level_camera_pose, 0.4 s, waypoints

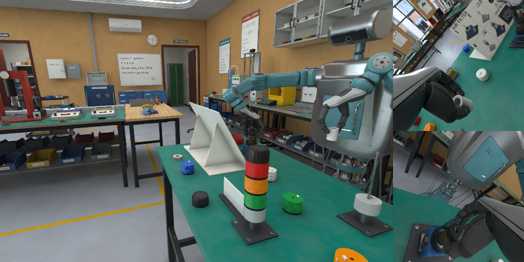R 282 281 1055, 1 100 -1, 97 -1 -25, 49, tips 17 14 124, 24 78 126, 7 79 125. L 450 173 681, 0 100 0, 100 0 -4, 21, tips 15 -29 124, 21 -63 124, 4 -67 125. Base. Camera 398, 0 25 97, 100 2 0
R571570514501600499597499475049t500500500i500500500m500500500 L613543420500600500600500496021t500500500i500500500m500500500 B500500500

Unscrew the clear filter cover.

R570571514500600500584500554047t500499500i500501500m500501500 L612543420500600500600500496006t500491498i500504499m501506498
